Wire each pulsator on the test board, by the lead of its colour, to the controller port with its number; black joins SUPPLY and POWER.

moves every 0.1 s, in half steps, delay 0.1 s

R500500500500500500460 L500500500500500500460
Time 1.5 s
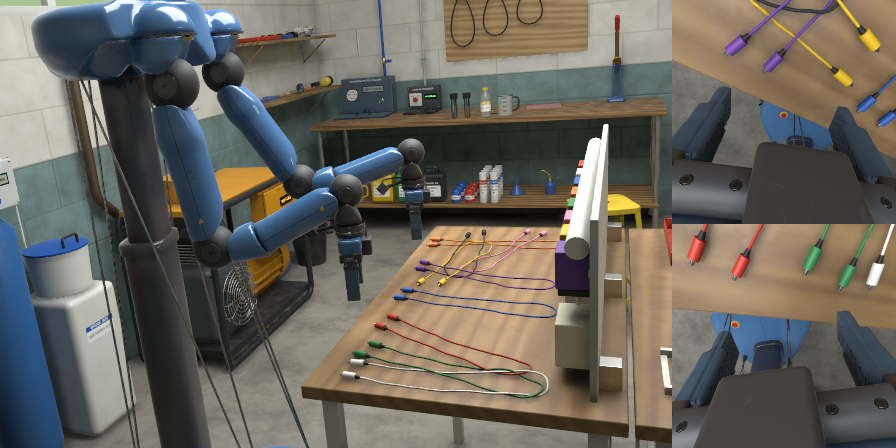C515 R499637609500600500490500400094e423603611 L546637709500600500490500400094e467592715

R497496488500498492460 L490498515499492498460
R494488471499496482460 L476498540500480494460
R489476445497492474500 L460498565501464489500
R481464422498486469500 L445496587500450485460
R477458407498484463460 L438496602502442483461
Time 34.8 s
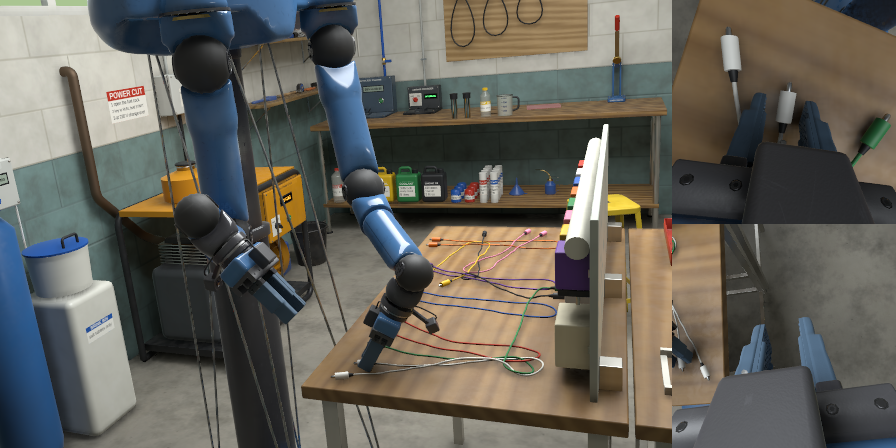C515 R473606511564573477467500406029e434594598 L500665575451587511522500598034e509585641

hold
hold
hold
hold
hold
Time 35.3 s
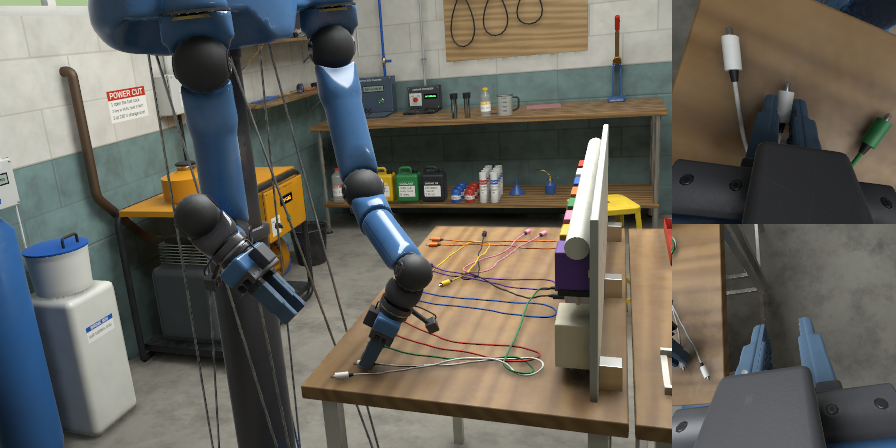C515 R473606511564573477467500406029e434594598 L500665575452587511522500598014e509585641

hold
L501474504500496500500
L506448507501490502500
L525438516501472502500
L548442531500454500500
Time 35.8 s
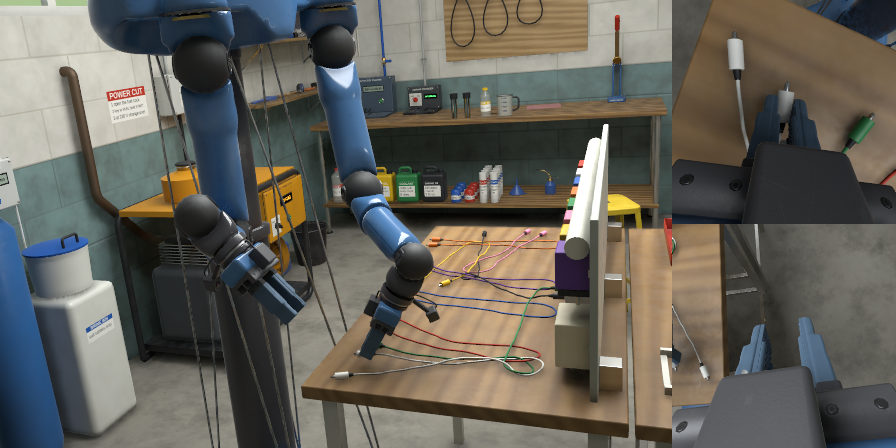C515 R473606511564573477467500406029e434594598 L501658576451587508516500599013e508587645

L566456546500442500500
L577470554501436502500
L583480554501434502500
L585486554500434500500
L586490556502434499500
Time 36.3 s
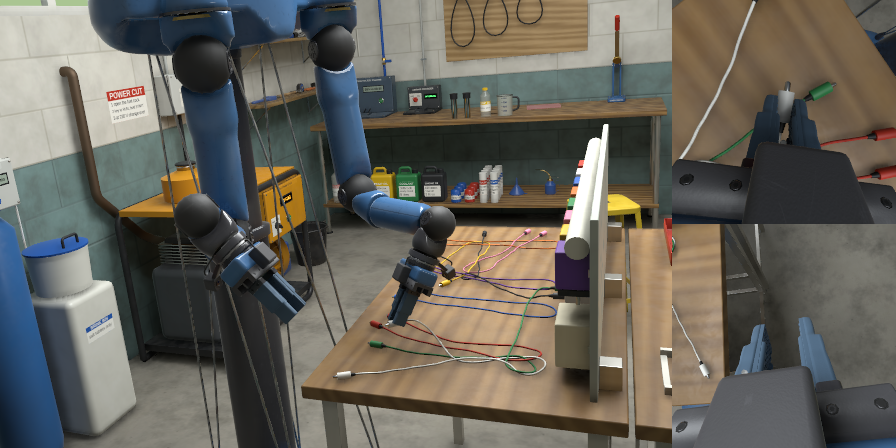C515 R473606511564573477467500406029e434594598 L521648589454586480460500592014e506593667

L587490555502434499500
L590492556500434500500
L590494556500434500500
L590496558499434498500
L591498560501434498500
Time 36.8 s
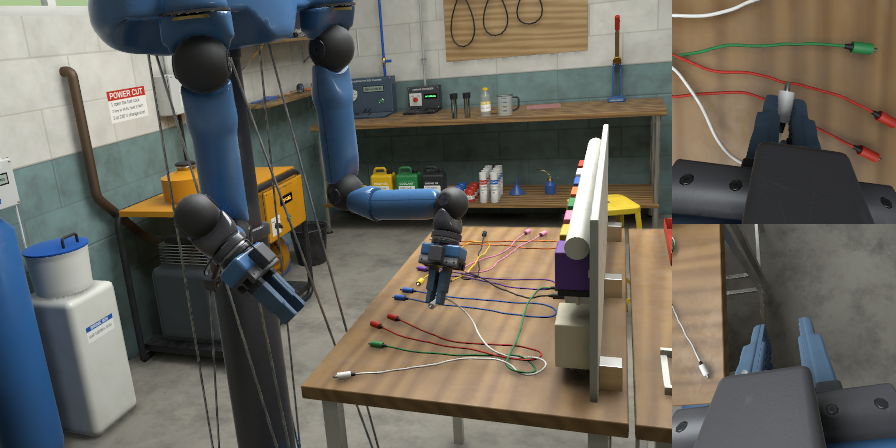C515 R473606511564573477467500406029e434594598 L544646605474586457414499551014e498594679

L591500562502434499500
L593502560500434500500
L593506562500434500500
L592508564502434499500
L593508566501432498500
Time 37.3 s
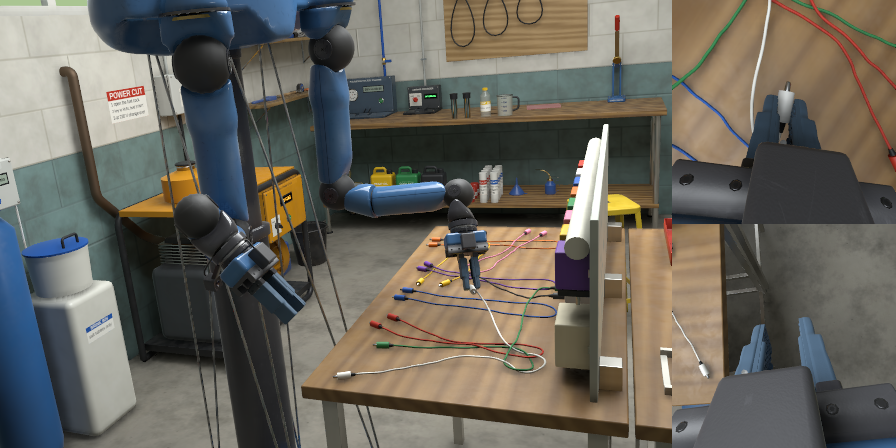C515 R473606511564573477467500406029e434594598 L569647622503586450400499492014e493594681

L593510566501432498500
L593510566502434499500
L593510566500434500500
L594512566499434498500
L596512563501434498500
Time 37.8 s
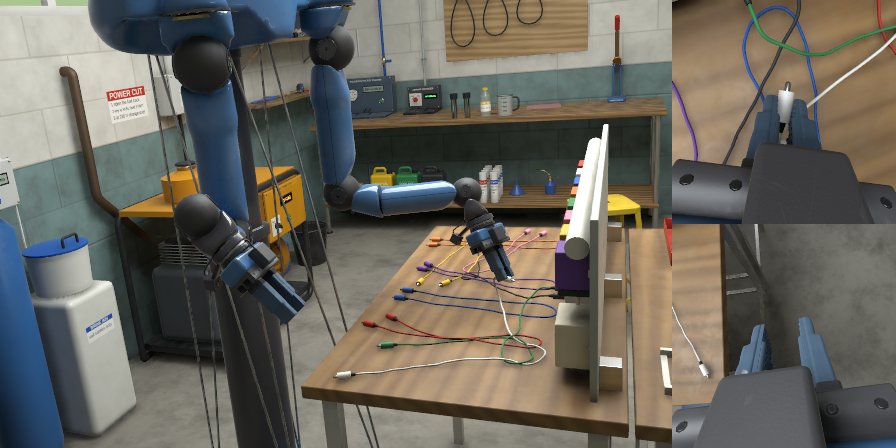C515 R473606511564573477467500406029e434594598 L594650640532586461424499435014e496594680

L595512553502436499500
L593512537502444499500
L575512515502464499500
L551508497500484500500
L527504493
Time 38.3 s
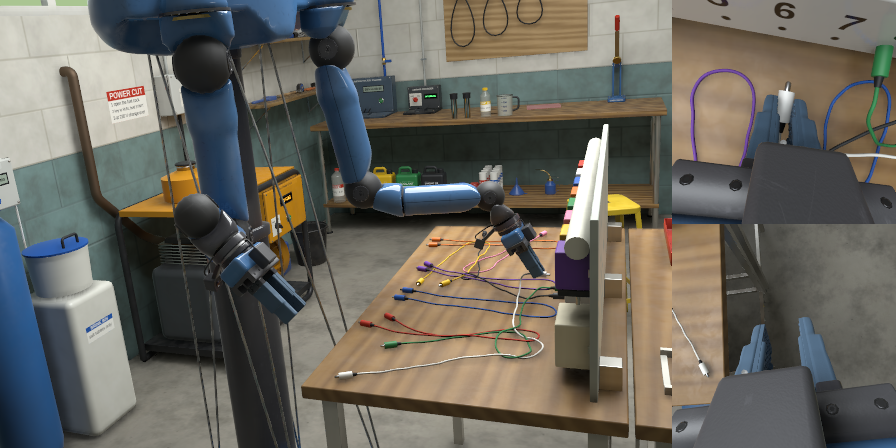C515 R473606511564573477467500406029e434594598 L616653649546587480461500408014e510593677

hold
hold
hold
L516496504502500499500
L533496506
